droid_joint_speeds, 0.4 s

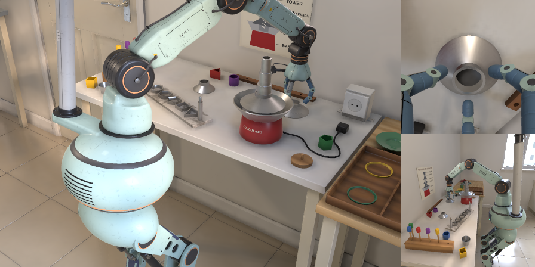R joints 25 48 70 4 55 -26, 551 -262 49, 0 0 -100, 100 -1 0, 64, tips 0 -40 147, 34 20 146, -34 20 147. Torso joints 264. Base. Camera -889 -891 828, 69 51 -52, 59 -80 0

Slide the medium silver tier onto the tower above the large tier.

[0.00, 0.05, -0.02, 0.00, -0.01, 0.00, 0.56, 0.000, 0.008, 0.000, -0.006, -0.002, 0.000, 0.007, -0.004, 0.000, 0.000, 0.000, 0.000, 0.000]
